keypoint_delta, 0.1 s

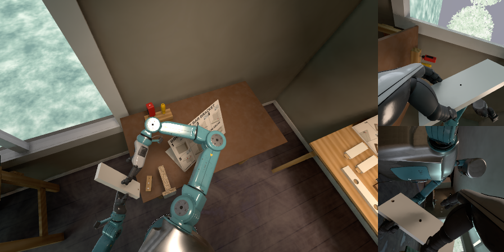R -208 765 166, -66 64 -39, 16 -39 -91, 96, tips 15 -11 124, 21 103 125, 4 104 125. L -224 866 109, 48 -76 43, 15 -41 -90, 69, tips 15 -6 124, 21 -90 125, 4 -91 125. Base. Camera 1910, 7 89 45, 100 -7 0

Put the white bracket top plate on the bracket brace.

R500499497502498493499498502t500501500i500500500m500500500 L500499500498507514502494487t503454489i499533496m500518498 B500500500
